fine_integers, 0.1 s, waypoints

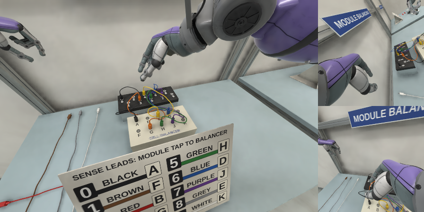R 423 46 363, -16 62 -77, 97 26 0, 15, tips 14 25 125, 15 68 125, 7 44 74, -10 40 66. L 542 438 362, 21 -8 -97, -71 67 -21, 12, tips 16 -28 124, 15 -67 125, 6 -44 74, -10 -40 66. Base. Head 0 46. Camera 147 1 512, 70 0 -72, 0 -100 0
42291,4583,36274,-15461,-20070,-5606,1543,1448,2548,12495,1538,6806,12546,663,4376,7428,-981,4050,6606,54167,43833,36189,-11968,27207,-2391,1232,1562,-2780,12399,1534,-6655,12517,625,-4369,7394,-990,-4010,6584,0,0,0,11,7993

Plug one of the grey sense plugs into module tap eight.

42327,4535,36285,-15435,-20030,-5678,1468,1426,2493,12500,1529,6823,12545,660,4377,7421,-983,4047,6525,54203,43716,36204,-11963,27213,-2365,1182,1575,-2768,12439,1555,-6593,12519,616,-4308,7385,-1015,-4036,6576,-1095,2999,277,13,7990
